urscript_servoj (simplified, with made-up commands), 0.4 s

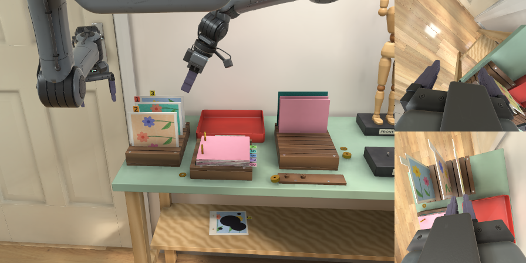R joints 63 25 -91 95 -54 -12 61, 415 30 193, -2 44 -90, 100 -1 -3, 16. L joints -2 3 8 103 16 -102 7, 411 334 147, 0 0 -100, 50 -87 0, 94. Torso joints 531. Base. Camera -773 -166 599, 90 13 -43, 12 -99 -4
right: servoj([1.0984, 0.4306, -1.5925, 1.6524, -0.9507, -0.2171, 1.0621])
right: rq_move(210)
left: servoj([-0.0380, 0.0503, 0.1344, 1.8019, 0.2727, -1.7774, 0.1237])
left: rq_move(0)
set_torso([0.531])
set_base([0.000, 0.000, 0.0000])

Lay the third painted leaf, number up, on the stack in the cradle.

right: servoj([1.0493, 0.3121, -1.6385, 1.4856, -0.8850, -0.2523, 0.9708])
left: servoj([-0.0375, 0.0494, 0.1358, 1.8016, 0.2725, -1.7778, 0.1222])
